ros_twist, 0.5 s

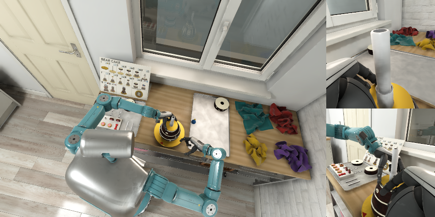R 364 -292 224, -38 54 -75, 72 69 13, 48, tips 15 4 125, 15 90 125, 6 44 74. L 497 -153 171, -20 -56 -80, -93 37 -3, 60, tips 15 5 124, 16 -96 126, 6 -44 63. Base. Camera -2 -239 1263, 47 15 -87, 42 -90 7

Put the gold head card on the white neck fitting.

right_twist: {linear: {x: 0.000, y: 0.000, z: 0.000}, angular: {x: 0.00, y: 0.00, z: 0.00}}
right_gripper: {position: 0.048}
right_thumb: {thumb_x: 0.000, thumb_y: 0.000, thumb_z: 0.000}
right_index: {index_x: 0.000, index_y: 0.000, index_z: 0.000}
right_middle: {middle_x: 0.000, middle_y: 0.000, middle_z: 0.000}
left_twist: {linear: {x: 0.000, y: 0.000, z: 0.000}, angular: {x: 0.00, y: 0.00, z: 0.00}}
left_gripper: {position: 0.045}
left_thumb: {thumb_x: 0.000, thumb_y: 0.000, thumb_z: 0.000}
left_index: {index_x: 0.000, index_y: 0.000, index_z: 0.000}
left_middle: {middle_x: 0.000, middle_y: 0.000, middle_z: 0.000}
cmd_vel: {linear: {x: 0.000, y: 0.000}, angular: {z: 0.000}}
